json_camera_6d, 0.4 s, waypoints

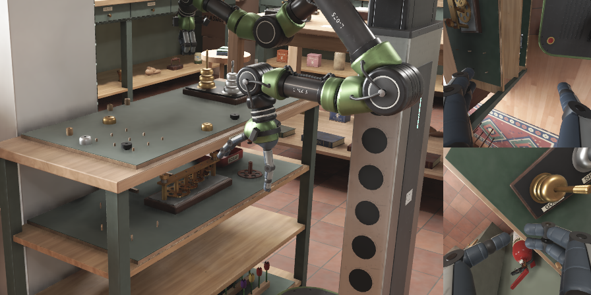R -126 -326 2346, -2 95 30, 33 29 -90, 19, tips 0 -18 128, 12 18 129, -12 18 129. L 60 54 1682, -34 80 50, 73 56 -40, 126, tips 0 75 145, 12 -74 147, -12 -74 147. Base. Camera 565, 3 -95 -31
{"right": {"position": [-0.126, -0.326, 2.346], "rotation": [0.943, -0.088, 0.320, 0.331, 0.293, -0.897], "gripper": 0.019, "thumb": [0.000, -0.018, 0.128], "index": [0.012, 0.018, 0.129], "middle": [-0.012, 0.018, 0.129]}, "left": {"position": [0.060, 0.054, 1.682], "rotation": [0.595, -0.234, 0.769, 0.731, 0.556, -0.396], "gripper": 0.126, "thumb": [0.000, 0.075, 0.145], "index": [0.012, -0.074, 0.147], "middle": [-0.012, -0.074, 0.147]}, "base": [0.000, 0.000, 0.000]}

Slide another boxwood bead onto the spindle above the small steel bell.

{"right": {"position": [-0.134, -0.242, 2.385], "rotation": [0.957, -0.069, 0.282, 0.290, 0.305, -0.907], "gripper": 0.022, "thumb": [0.000, -0.020, 0.130], "index": [0.012, 0.019, 0.131], "middle": [-0.012, 0.019, 0.131]}, "left": {"position": [0.060, 0.054, 1.682], "rotation": [0.595, -0.235, 0.769, 0.731, 0.556, -0.395], "gripper": 0.126, "thumb": [0.000, 0.075, 0.145], "index": [0.012, -0.074, 0.147], "middle": [-0.012, -0.074, 0.147]}, "base": [0.000, 0.001, 0.000]}
